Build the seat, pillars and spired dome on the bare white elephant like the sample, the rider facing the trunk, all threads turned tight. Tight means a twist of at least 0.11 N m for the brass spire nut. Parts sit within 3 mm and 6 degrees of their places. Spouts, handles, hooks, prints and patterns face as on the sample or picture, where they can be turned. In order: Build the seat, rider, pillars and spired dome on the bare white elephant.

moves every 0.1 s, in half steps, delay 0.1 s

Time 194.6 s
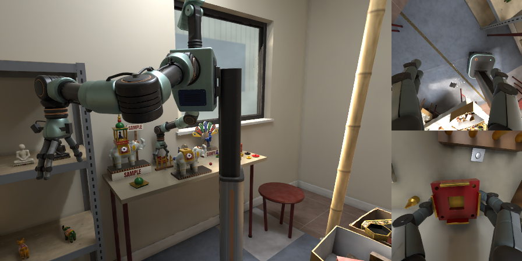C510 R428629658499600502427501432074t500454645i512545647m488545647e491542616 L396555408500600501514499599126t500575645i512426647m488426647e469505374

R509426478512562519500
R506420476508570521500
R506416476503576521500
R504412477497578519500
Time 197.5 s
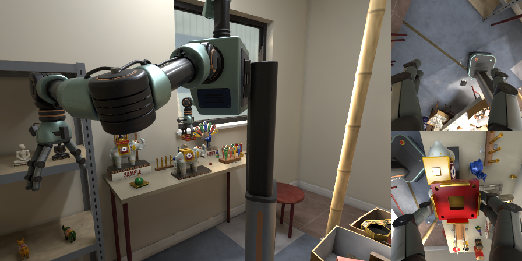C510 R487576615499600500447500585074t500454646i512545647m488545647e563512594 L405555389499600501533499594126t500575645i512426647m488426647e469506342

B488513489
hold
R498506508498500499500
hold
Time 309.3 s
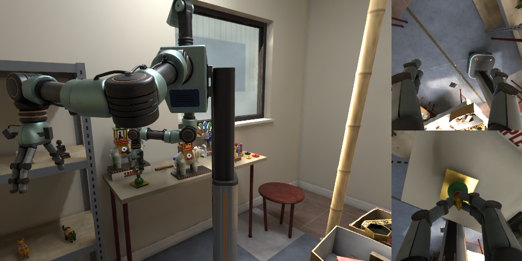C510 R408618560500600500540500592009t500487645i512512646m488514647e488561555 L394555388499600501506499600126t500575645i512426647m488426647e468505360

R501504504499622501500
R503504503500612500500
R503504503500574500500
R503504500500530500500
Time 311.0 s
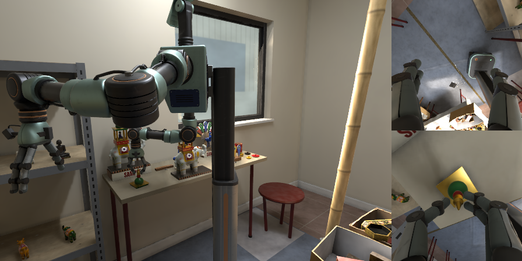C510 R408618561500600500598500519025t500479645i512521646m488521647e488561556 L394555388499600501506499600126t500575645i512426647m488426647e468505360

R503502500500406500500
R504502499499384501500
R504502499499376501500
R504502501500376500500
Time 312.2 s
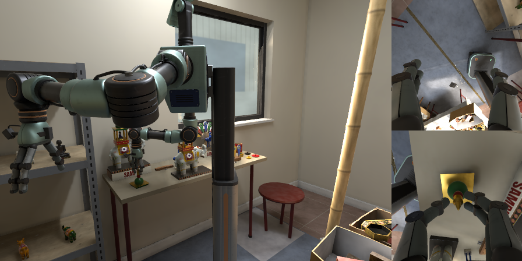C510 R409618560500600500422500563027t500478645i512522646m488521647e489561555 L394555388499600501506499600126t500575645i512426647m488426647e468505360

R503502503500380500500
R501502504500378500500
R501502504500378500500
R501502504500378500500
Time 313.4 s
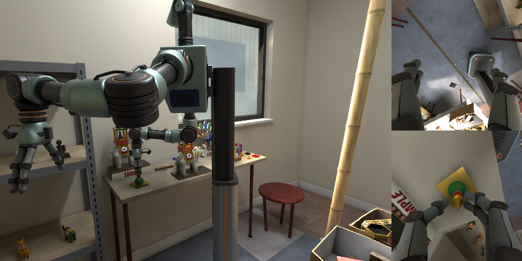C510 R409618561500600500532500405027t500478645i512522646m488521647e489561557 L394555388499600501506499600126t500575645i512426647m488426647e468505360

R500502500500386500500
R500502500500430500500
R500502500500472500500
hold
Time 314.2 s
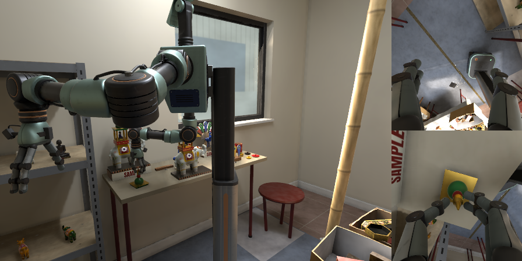C510 R409618561500600500588500453023t500479645i512520646m488519647e488561556 L394555388499600501506499600126t500575645i512426647m488426647e468505360

Rt500504500i500496500m500495500
Rt500504500i500496500m500495500
Rt500504500i500496500m500495500
Rt500504500i500496500m500500499
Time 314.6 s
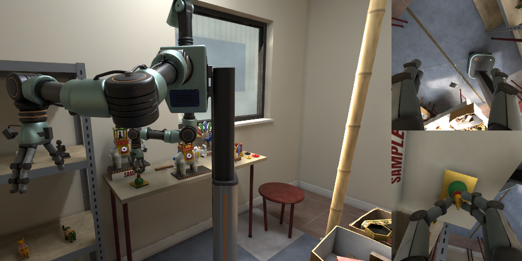C510 R409618561500600500588500452013t500484645i512515646m488514647e488561556 L394555388499600501506499600126t500575645i512426647m488426647e468505360

Rt500499500i500496500m500500499
Rt500503499i500498500m500495499
Rt500509496i500495497m500490497
Rt500512495i500493497m500489497
R503506503
R503506503500512500500i500493498
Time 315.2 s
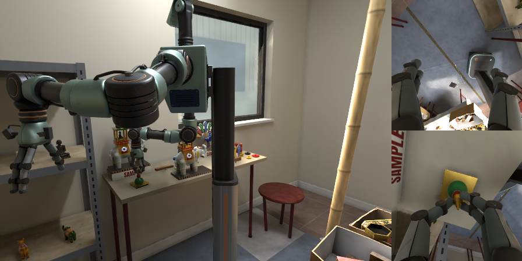C510 R409618561500600500588500452010t500486645i512513646m488512647e488561556 L394555388499600501506499600126t500575645i512426647m488426647e468505360

R503506503500552500500i500493497
R504506504500594500500t500512495i500492497m500491496
R506506503500620500500t500514494i500490496m500490496
R506506503500626500500t500515494i500489496m500488496
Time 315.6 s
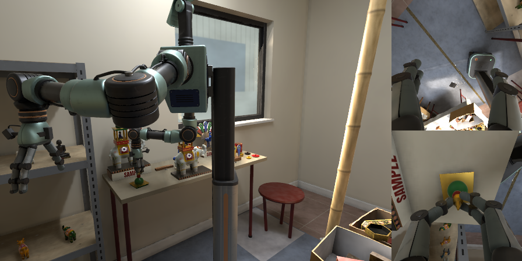C510 R409618561500600500560500420009t500486645i512513646m488512646e488561556 L394555388499600501506499600126t500575645i512426647m488426647e468505360

R507506502500626500500
R507506502500624500500
R507506502500624500500m500489495
R507506499500626500500
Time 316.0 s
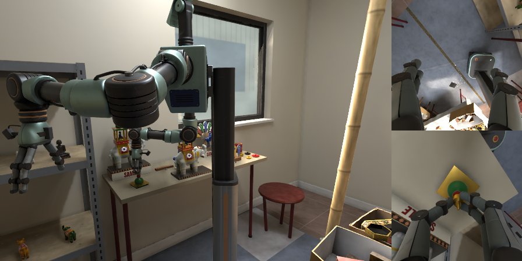C510 R409618561500600500479500402009t500486645i512513646m488511647e489561556 L394555388499600501506499600126t500575645i512426647m488426647e468506360

R507506499500626500500
R506506497499626499500
R506506497497626500500
R504506499499624501500
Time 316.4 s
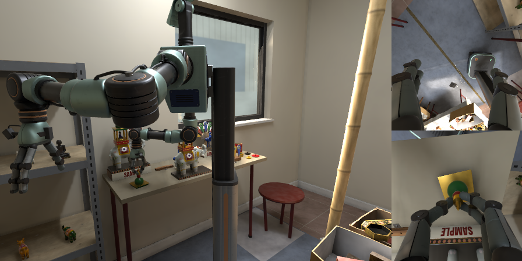C510 R410618561500600500412500453009t500486645i512513646m488511646e489561556 L394555388499600501506499600126t500575645i512426647m488426647e468505360

R503506497500626500500
R501506496500624500500
R501506496500624500500
R500506497500624500500
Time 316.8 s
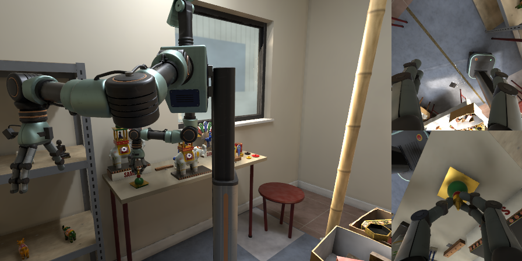C510 R410618560500600500407500537009t500486645i512513646m488511646e489561556 L394555388499600501506499600126t500575645i512426647m488426647e468506360

R499506499500624500500
R499506499499626501500
R499506501499626501500
R499506501500624500500
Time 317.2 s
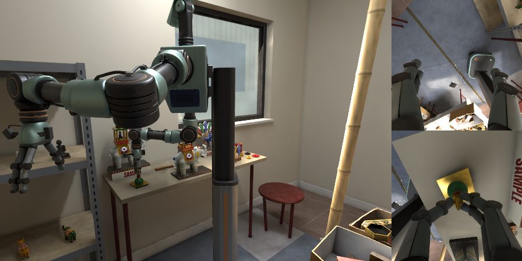C510 R409618560500600500458500591009t500487645i512513646m488512646e489561555 L394555388499600501506499600126t500575645i512426647m488426647e468506360

R497506503500624500500
R499506504500624500500
R499506504500624500500
R500506506500626500500
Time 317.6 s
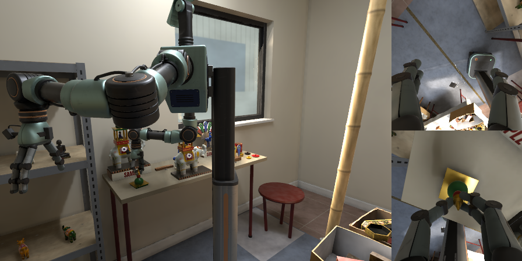C510 R409618560500600500550500586009t500487645i512513646m488512646e488561555 L394555388499600501506499600126t500575645i512426647m488426647e468506360

R500506506500626500500
R501506507500616500500
R501506507500570500500
R503506506500528500500
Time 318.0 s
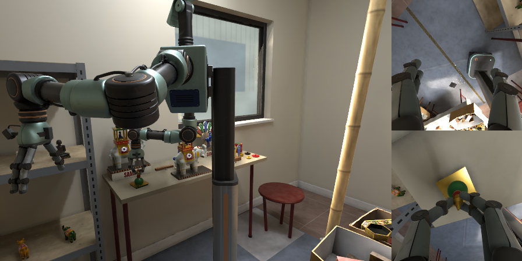C510 R408618560500600500595500530009t500487645i512513646m488512646e488561556 L394555388499600501506499600126t500575645i512426647m488426647e468506360

hold
hold
R503502503t500510495i500492497m500492497
R503498503t500503499i500498499m500498499
Rt500499500i500501500m500501500
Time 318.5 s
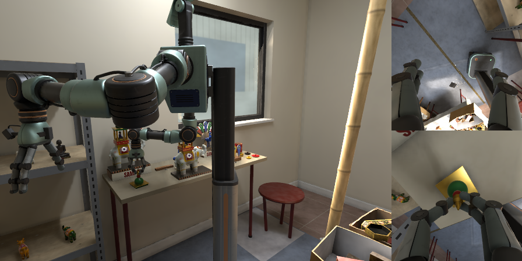C510 R408618560500600500598500518009t500486645i512513646m488512646e488561556 L394555388499600501506499600126t500575645i512426647m488426647e468506360

Rt500498500i500502500m500502500
Rt500497500i500503500m500503500
Rt500496500i500504500m500505500
Rt500494500i500507500m500508500
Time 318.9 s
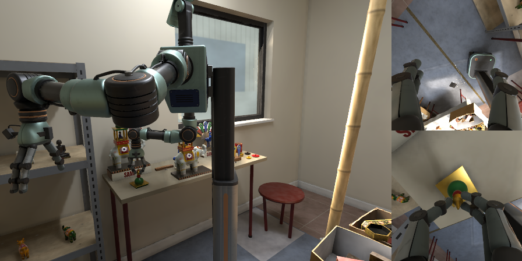C510 R409618561500600500598500518015t500483645i512516646m488515647e488561556 L394555388499600501506499600126t500575645i512426647m488426647e468505360

Ri500504500m500506500
hold
R501502501500490500500
R501502501500448500500
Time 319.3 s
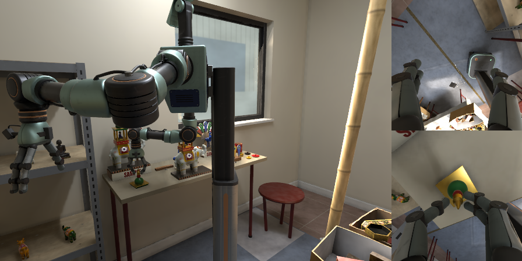C510 R409618561500600500598500518026t500478645i512521646m488521647e488561556 L394555388499600501506499600126t500575645i512426647m488426647e468505360

R503502500500406500500
R503502500500382500500
R504502499500376500500
R503502500500378500500
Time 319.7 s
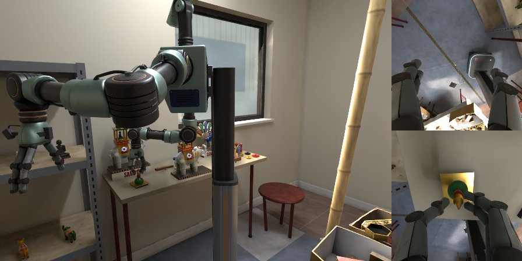C510 R409618560500600500567500575026t500478645i512521646m488521647e488561555 L394555388499600501506499600126t500575645i512426647m488426647e468505360

R504502501499378501500
R504502501499378501500
R506502503500376500500
R504502501500378500500
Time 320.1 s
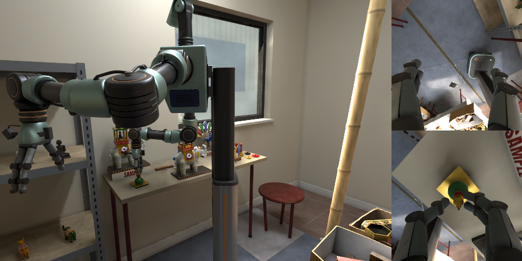C510 R409618560500600500488500599026t500478645i512521646m488521647e489561555 L394555388499600501506499600126t500575645i512426647m488426647e468505360

R506502503500376500500
R506502503500376500500
R504502504500378500500
R503502503500376500500
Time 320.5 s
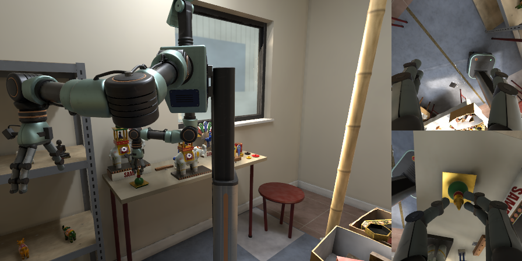C510 R410618560500600500416500554026t500478645i512521646m488521647e489561555 L394555388499600501506499600126t500575645i512426647m488426647e468505360

R503502503500378500500
R501502504500376500500
R503502506500378500500
R501502504500378500500
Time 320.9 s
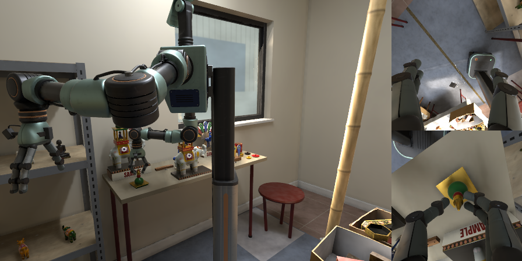C510 R410618561500600500404500472026t500478645i512521646m488521647e489561556 L394555388499600501506499600126t500575645i512426647m488426647e468505360

R501502504500376500500
R499502504500376500500
R499502504500378500500
R499502501500376500500
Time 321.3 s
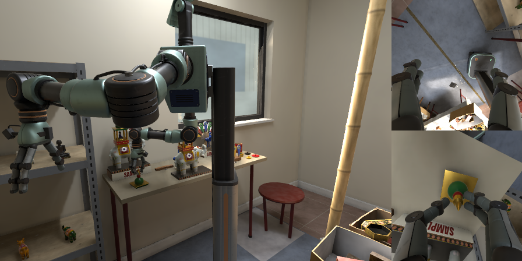C510 R410618561500600500458500409026t500478645i512521646m488521647e489561557 L394555388499600501506499600126t500575645i512426647m488426647e468505360

R499502501500374500500
R499502501500378500500
R499502501500376500500
R500502500500378500500
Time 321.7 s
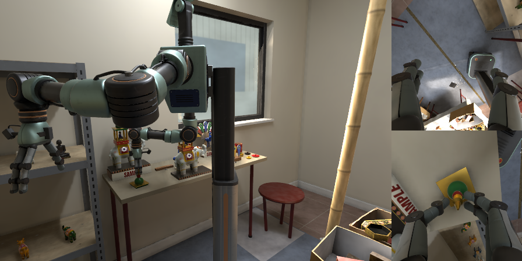C510 R409618561500600500542500409026t500478645i512521646m488521647e489561557 L394555388499600501506499600126t500575645i512426647m488426647e468505360

R500502500500388500500
R501502501500428500500
hold
hold
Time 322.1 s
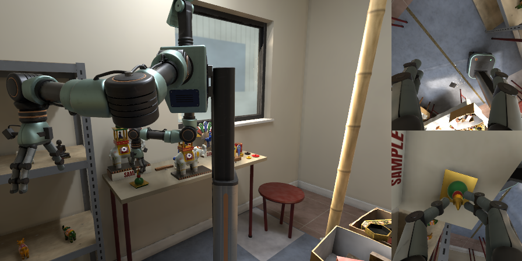C510 R409618561500600500587500450026t500478645i512521646m488521647e488561557 L394555388499600501506499600126t500575645i512426647m488426647e468505360

Rm500499500
Rt500504500i500496500m500495500
hold
Rt500504500m500495500
Rt500504500i500496500m500495500
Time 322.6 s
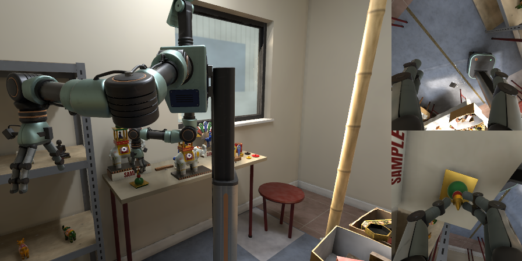C510 R409618561500600500588500452020t500481645i512518646m488517647e488561557 L394555388499600501506499600126t500575645i512426647m488426647e468505360

Rt500504500i500496500m500495500
Rt500504500m500495500
Rt500502500i500496500m500500499
Rt500499500i500496500m500500499
R501502501t500501500i500501500m500498499
Rt500507497i500497498m500493498
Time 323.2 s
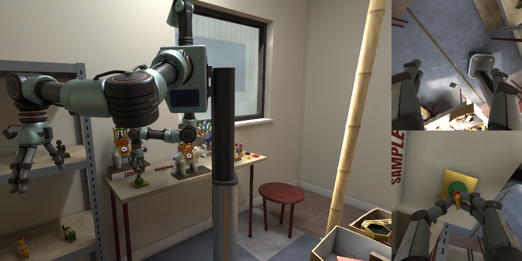C510 R409618561500600500588500452013t500484646i512514646m488515647e488561557 L394555388499600501506499600126t500575645i512426647m488426647e468505360

Rt500512495i500494497m500490497
Rt500512495i500492497m500490497
R501504501
R501506501
R503508500500530500500
R504506501500576500500t500512495i500492497m500490496
R504506501500610500500t500513495i500492497m500488496
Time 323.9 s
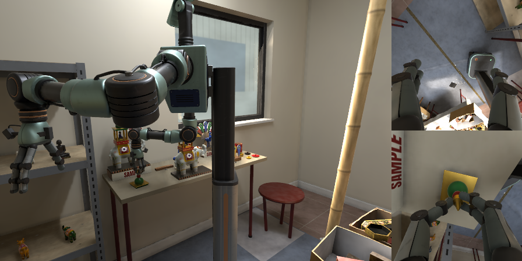C510 R409618561500600500581500441009t500486645i512512645m488513646e488561556 L394555388499600501506499600126t500575645i512426647m488426647e468505360

R506506503500624500500t500515494i500491497m500487495
R506506503500624500500
R506506500500624500500
R506506500500624500500
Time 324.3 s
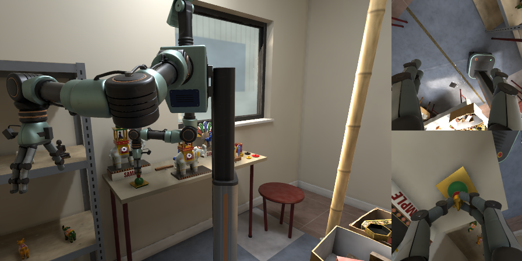C510 R409618562500600500510500400009t500486645i512512645m488513646e488561557 L394555388499600501506499600126t500575645i512426647m488426647e468506360

R506506500500624500500
R506506500499626501500
R504506499499624501500
R504506499499622499500
